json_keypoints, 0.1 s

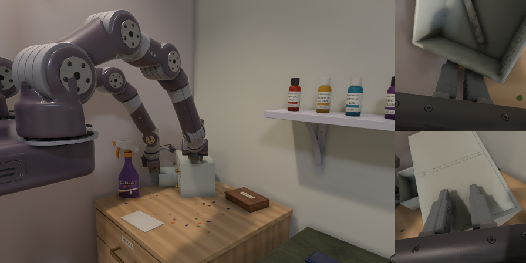R 659 15 156, 63 51 -58, 63 -78 0, 28. L 615 221 32, 28 26 -93, -50 -79 -37, 15. Camera -141 -693 436, 74 65 -16, 66 -75 1
{"right": {"points": [583.5, -47.0, 226.1, 644.1, 33.2, 156.4, 674.4, -4.1, 156.3]}, "left": {"points": [582.2, 190.1, 143.0, 606.7, 207.1, 25.4, 624.1, 234.3, 38.1]}}

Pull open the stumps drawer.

{"right": {"points": [582.7, -47.3, 222.3, 642.5, 32.6, 151.6, 672.7, -4.7, 151.2]}, "left": {"points": [582.8, 190.2, 142.9, 608.2, 209.2, 26.2, 623.2, 232.7, 37.2]}}
